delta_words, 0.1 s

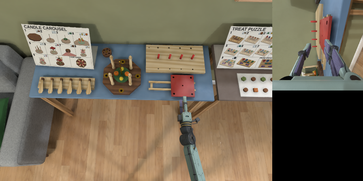R 302 1170 343, 3 15 99, -1 99 -15, 42. Base. Camera 1236, 0 94 33, 100 0 0

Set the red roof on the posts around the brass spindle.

R right 7 down 1 near 1 tipaway 0 B500500500
